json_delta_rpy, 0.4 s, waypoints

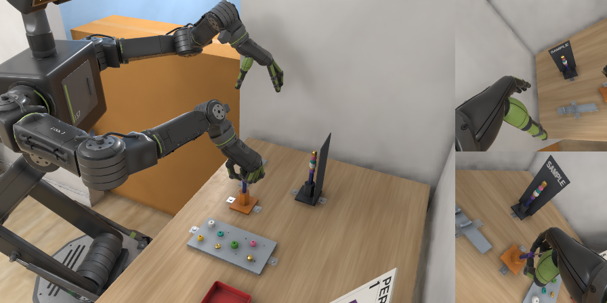R 583 -118 864, -8 -4 -100, 99 -6 -8, 3, tips 18 33 106, 18 58 107, 7 45 65, -10 42 57, -22 42 52. L 597 108 1046, 0 0 -100, -100 0 0, 96, tips 15 12 123, 21 -106 124, 4 -106 125, -13 -107 122, -28 -104 102. Base. Camera 660 -936 1515, -12 82 -56, 99 14 -1

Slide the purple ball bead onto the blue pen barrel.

{"right": {"position": {"x": -0.5, "y": -8.2, "z": 0.9}, "rotation": {"roll": 0.0, "pitch": -0.4, "yaw": -0.1}, "grip": 0.07, "thumb": {"thumb_x": 0.1, "thumb_y": -3.7, "thumb_z": 0.7}, "index": {"index_x": -0.4, "index_y": 3.2, "index_z": 0.0}, "middle": {"middle_x": 0.0, "middle_y": 0.1, "middle_z": 0.0}, "ring": {"ring_x": -0.1, "ring_y": -0.6, "ring_z": 0.6}, "little": {"little_x": 0.5, "little_y": -0.9, "little_z": 0.5}}, "left": {"position": {"x": 0.1, "y": -0.7, "z": 0.0}}, "base": {"forward": -0.3, "left": -0.1, "turn_left": 0.0}}
